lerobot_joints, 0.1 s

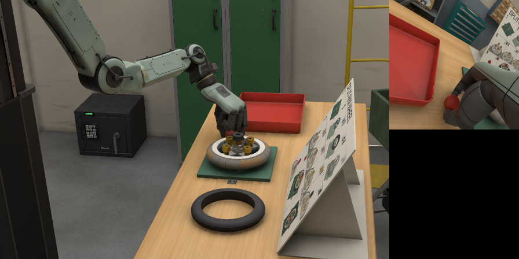R joints -74 20 68 -37 -85 86, 348 496 19, 1 0 -100, 99 -17 1, 20, tips 20 28 149, 20 80 150, 8 54 75, -14 51 67. Torso joints 828. Camera 1049 -1080 804, -42 81 -41, 89 45 -5
{"j1.pos": -74.0, "j2.pos": 20.5, "j3.pos": 67.9, "j4.pos": -37.2, "j5.pos": -84.9, "j6.pos": 86.2, "grip.pos": 17, "thumb_x.pos": 19.8, "thumb_y.pos": 28.3, "thumb_z.pos": 148.6, "index_x.pos": 20.2, "index_y.pos": 79.8, "index_z.pos": 150.0, "middle_x.pos": 8.1, "middle_y.pos": 54.3, "middle_z.pos": 75.4, "ring_x.pos": -14.2, "ring_y.pos": 51.4, "ring_z.pos": 66.8, "t1.pos": 827.6}

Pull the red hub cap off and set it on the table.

{"j1.pos": -73.8, "j2.pos": 20.5, "j3.pos": 67.6, "j4.pos": -36.9, "j5.pos": -84.7, "j6.pos": 85.9, "grip.pos": 19, "thumb_x.pos": 20.7, "thumb_y.pos": 26.6, "thumb_z.pos": 148.6, "index_x.pos": 20.2, "index_y.pos": 82.3, "index_z.pos": 149.9, "middle_x.pos": 8.1, "middle_y.pos": 54.0, "middle_z.pos": 75.6, "ring_x.pos": -13.7, "ring_y.pos": 51.2, "ring_z.pos": 67.0, "t1.pos": 827.4}
